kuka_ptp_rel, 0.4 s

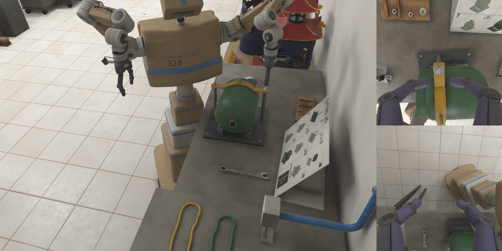R joints 163 29 -139 103 -80 56 -11, 331 -323 334, -3 0 -100, -88 48 3, 69, tips 0 -44 146, 0 43 147. L joints 147 37 -131 105 -75 39 -61, 377 323 252, 1 -1 -100, 87 -49 2, 36, tips 0 27 130, 0 -26 131. Torso joints 457. Base. Camera 1491 -300 1066, -74 15 -65, 25 97 -6

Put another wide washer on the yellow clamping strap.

R: PTP_REL {A1 -0.14, A2 -0.08, A3 -0.17, A4 -0.27, A5 0.01, A6 0.00, A7 -0.25}
R: GRIP(69.6)
L: PTP_REL {A1 -6.49, A2 16.27, A3 -1.11, A4 -4.84, A5 4.58, A6 -13.94, A7 0.54}
L: GRIP(39.7)
L: SET_thumb({thumb_x 0.0, thumb_y 1.7, thumb_z 0.2})
L: SET_index({index_x 0.0, index_y -0.9, index_z 0.0})
